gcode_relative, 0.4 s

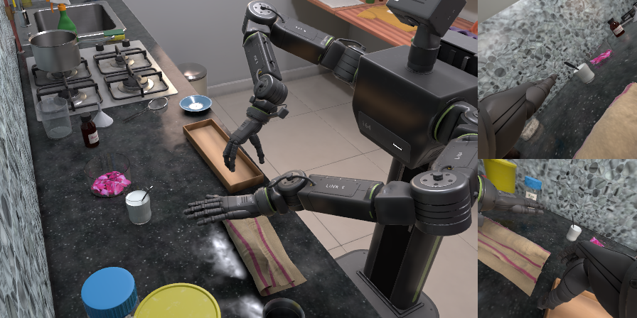R 471 -125 985, 3 34 -94, 100 -9 0, 72, tips 13 -3 105, 18 82 105, 3 82 105, -10 82 102, -23 82 89. L 623 19 956, 42 -20 -88, -80 38 -47, 25, tips 48 -86 63, 23 -121 82, 4 -127 87, -15 -121 83, -33 -101 74. Base. Camera 933 681 1686, -38 -71 -59, -88 47 0

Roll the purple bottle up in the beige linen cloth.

T1 G91 G1 X0.0 Y0.0 Z0.0 A0.0 B0.0 C0.0 S72.0
T2 G91 G1 X0.2 Y0.0 Z-41.2
T2 M100 (little) 0.0 1.2 0.2
